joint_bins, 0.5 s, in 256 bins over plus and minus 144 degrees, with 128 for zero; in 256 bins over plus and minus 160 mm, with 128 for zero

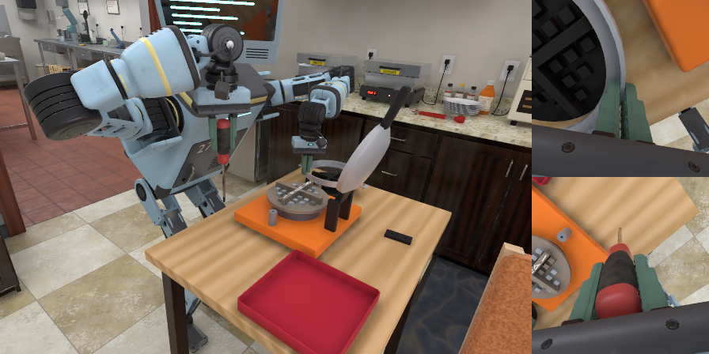R joints 154 58 -85 118 120 -108 -82, 391 -265 275, 1 1 -100, -53 -85 -1, 29. L joints 142 45 -110 135 -84 76 40, 368 169 61, 0 -1 -100, -72 -69 0, 4. Torso joints 329. Base. Camera 877 -756 520, -54 73 -42, 79 61 5

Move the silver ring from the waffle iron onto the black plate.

128 128 128 128 128 128 128 1 128 127 126 128 126 126 129 0 127 128 128 128
